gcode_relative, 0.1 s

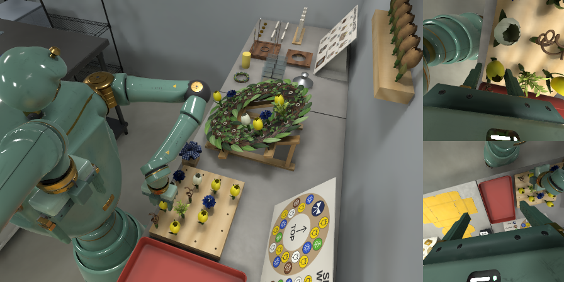R 306 -165 432, 0 0 -100, 0 100 0, 110. L 313 74 67, -5 0 -100, 100 1 -5, 50. Base. Camera 662 -338 971, -24 62 -75, 94 35 -1

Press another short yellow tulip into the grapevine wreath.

T2 G91 G1 X0.1 Y0.9 Z0.1 A0.0 B0.0 C0.0 S44.8
